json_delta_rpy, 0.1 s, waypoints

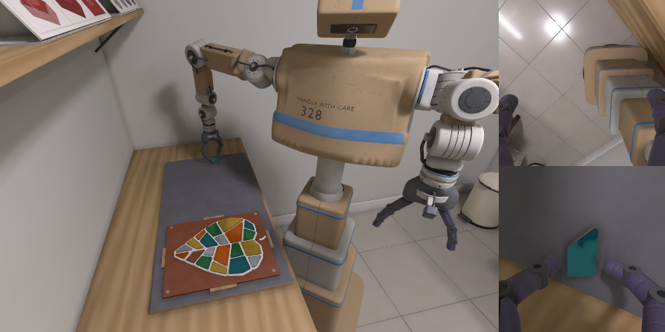R -63 -600 51, 0 0 -100, 92 -39 0, 43, tips 0 -30 146, 0 30 146. L 324 260 285, 0 0 -100, 0 -100 0, 126, tips 0 75 146, 0 -74 147. Base. Camera 868 157 753, -72 -42 -55, -49 87 -3

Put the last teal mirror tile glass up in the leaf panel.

{"right": {"position": {"x": 0.2, "y": 0.0, "z": -6.0}, "grip": 0.29, "thumb": {"thumb_x": 0.0, "thumb_y": 5.0, "thumb_z": 0.0}, "index": {"index_x": 0.0, "index_y": -5.0, "index_z": 0.0}}, "left": {"position": {"x": 0.0, "y": 0.9, "z": -0.4}, "rotation": {"roll": -0.1, "pitch": -0.1, "yaw": 0.0}}, "base": {"forward": 0.1, "left": 0.1, "turn_left": 0.0}}
